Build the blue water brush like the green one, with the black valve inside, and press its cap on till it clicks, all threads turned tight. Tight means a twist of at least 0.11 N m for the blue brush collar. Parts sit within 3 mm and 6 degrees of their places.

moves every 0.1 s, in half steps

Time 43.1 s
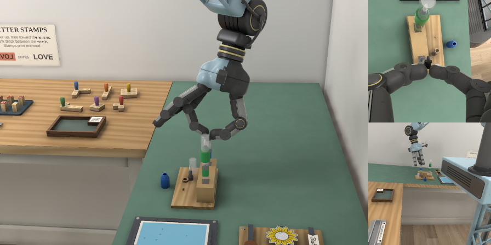C526 R504632503469590470406477527001t500484659i530610668m500509660r470616664e458499461

R500496500
R500492500
R500490500
R500492500
R500494500
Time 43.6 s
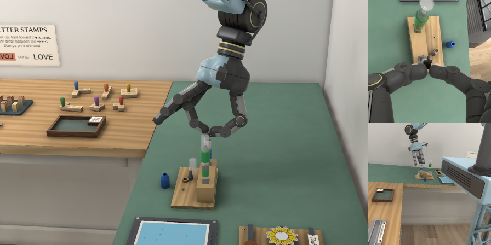C526 R504630504470590470406477527001t500484659i530610668m500509660r470616664e457498461

hold
hold
hold
R508496515503502499500
R517496528505502498500
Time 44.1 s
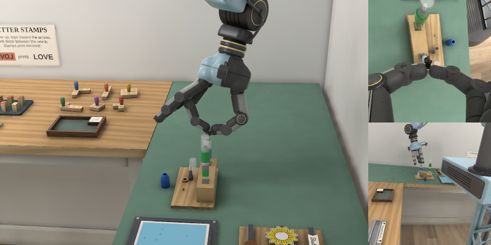C526 R506629506470591471407477527001t500484659i530610668m500509660r470616664e457498461

R527512536507502495500
R535532533509502491500
R538540532512504490500
R540540533512504490500
R539540535512502488500
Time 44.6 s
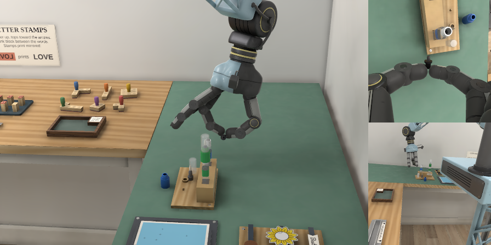C526 R515638515476595480406482528001t500484659i530610668m500509660r470616664e461506464

R539540535512502488500t500503498i500498501m500495497r500499501
R537540534514502489500i500496503r500498502
R535542533514504489500t500504498i500494504m500494497r500497502
R532546529512504488500i500494504r500496503
R527550522512502490500i500495503r500496503
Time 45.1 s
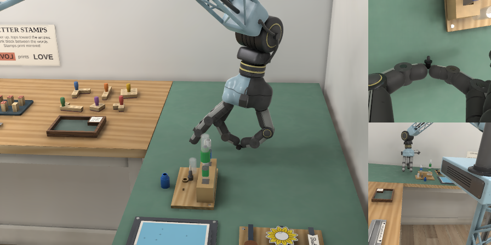C526 R525650524484598491405487529001t500484659i530604672m500509660r470613667e465515465

R519546516508502493500i500496502r500496503
R513536509r500498501
R506518505
R502508501t500503498i500501499m500496497r500502499
Ri500505497r500500499
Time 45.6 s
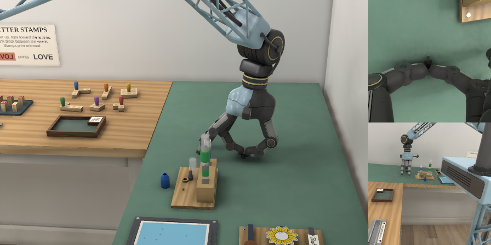C526 R527657526486599493405489530001t500484659i530601673m500509660r470611668e467520466

Rt500502499i500507496r500500499
R500500500i500506497m500496498r500500499
Ri500505497r500499500
Rr500500501
R500504500
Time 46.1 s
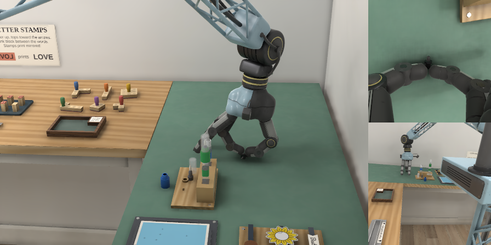C526 R527657526486599493405489530001t500484659i530609668m500509660r470610668e467520466

R500508500
R500510500r500501499
R500506500i500501500r500503498
hold
Rr500500499
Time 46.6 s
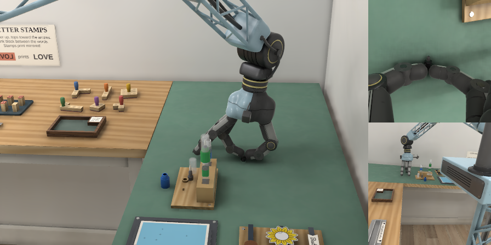C526 R527658526486599493405489530001t500484659i530611668m500509660r470613666e467522467

Rr500501499
Rr500500499
Rm500497498r500499501
Rt500501500m500499500
Rt500499500m500501500r500499501
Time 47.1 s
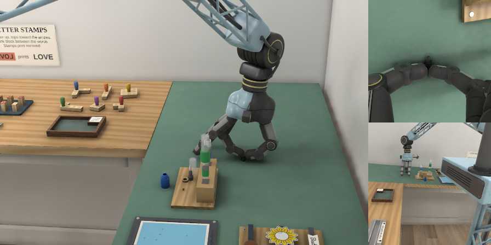C526 R527658526486599493405489530002t500484659i530611668m500509660r470612667e467522467

hold
Rt500498500m500502500
Rt500496500i500506495m500506500r500506495
Rt500493499i500510492m500509500r500510493
Rt500491499i500511491m500511500r500510492
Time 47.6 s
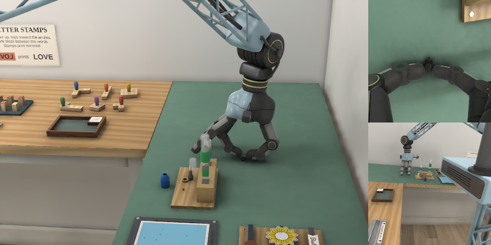C526 R527658526486599493405489530013t500479658i530617663m500516660r470618662e467522467

Rt500494499i500508493r500508494
Rt500498500i500505496
Ri500503498
Ri500502499r500501499
hold
